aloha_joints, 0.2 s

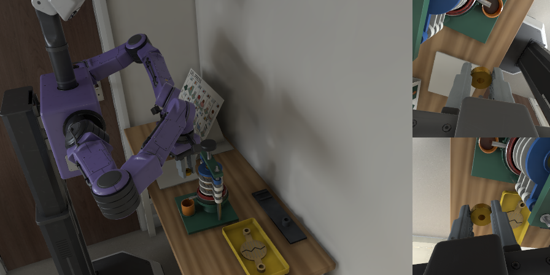R joints 127 88 62 139 -43 -117 -18, 340 -295 256, 0 0 -100, 95 32 0, 27. L joints 112 -7 79 91 -41 -91 42, 345 -146 243, 0 0 -100, -98 -19 0, 27. Torso joints 763. Base. Camera 94 -1236 974, 27 81 -52, 93 -36 -6
[1.952, -0.117, 1.374, 1.595, -0.719, -1.589, 0.725, 0.28, 2.223, 1.534, 1.082, 2.422, -0.747, -2.042, -0.319, 0.28, 0.763, 0.000, 0.000, 0.000]

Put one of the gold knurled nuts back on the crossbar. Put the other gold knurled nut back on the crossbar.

[2.081, -0.129, 1.336, 1.517, -0.566, -1.585, 1.058, 0.20, 2.231, 1.453, 1.134, 2.327, -0.664, -2.072, -0.851, 0.18, 0.764, 0.000, 0.000, 0.000]
